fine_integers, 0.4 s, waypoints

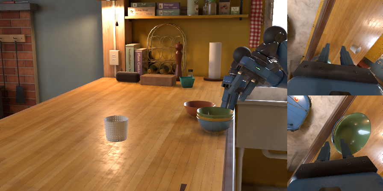R 456 60 1025, 22 25 -94, 61 72 33, 36. L 425 327 1132, 50 15 -85, 81 28 52, 36. Camera 443 1503 1368, 25 -95 -21, -97 -25 -1
45594,6034,102467,10384,28011,4802,3569,42482,32737,113168,15945,22286,6053,3608

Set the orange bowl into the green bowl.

46287,606,106379,10808,27785,4789,3569,42477,32733,113183,15944,22286,6056,3608
